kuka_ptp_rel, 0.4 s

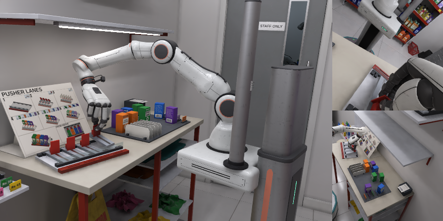R joints -20 49 59 -28 126 154, 600 247 108, 7 9 -99, -100 4 -6, 0, tips 21 56 176, 34 76 178, 9 76 178, -14 61 79, -31 60 72. Torso joints 541. Base. Camera -509 1142 513, 61 -76 -22, -78 -63 5

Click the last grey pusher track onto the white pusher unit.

PTP_REL {A1 1.17, A2 4.08, A3 -4.12, A4 -3.28, A5 7.41, A6 -5.04}
